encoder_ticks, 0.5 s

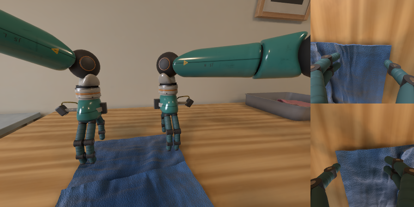R joints 79 37 -64 77 -102 91 54, 521 -106 40, -7 -1 -100, -100 0 7, 95, tips 0 -57 146, 12 56 147, -12 55 147. L joints 98 44 -97 82 -79 69 55, 506 124 39, -8 1 -100, 100 0 -8, 95, tips 0 57 145, 12 -55 147, -12 -56 147. Torso joints 467. Base. Head -9 17. Camera 200 -14 261, 94 -14 -30, -15 -99 0
2952,2464,1324,2923,886,3084,2665,95,0,-57,146,12,56,147,-12,55,147,3165,2547,943,2986,1149,2838,2679,95,0,57,145,12,-55,147,-12,-56,147,467,0,0,2048,1951,2245

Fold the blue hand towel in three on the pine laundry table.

2947,2455,1320,2905,893,3087,2656,96,0,-57,146,12,56,147,-12,56,147,3154,2540,945,2971,1161,2843,2665,96,0,57,145,12,-56,147,-12,-56,147,467,0,0,2048,1952,2246
